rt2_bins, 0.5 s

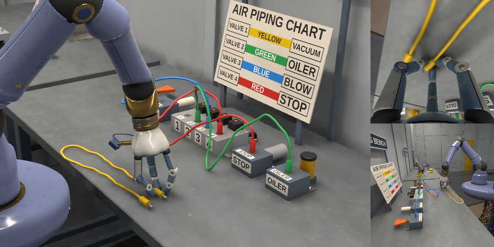R 432 71 16, 14 -17 -98, 85 53 3, 17, tips 0 -17 147, 13 9 145, -15 9 147. Base. Camera 273 -1147 714, 17 90 -40, 98 -18 1

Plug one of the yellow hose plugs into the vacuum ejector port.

0 128 128 127 128 128 128 203 128 152 111 102 112 103 155 113 104 128 128 128
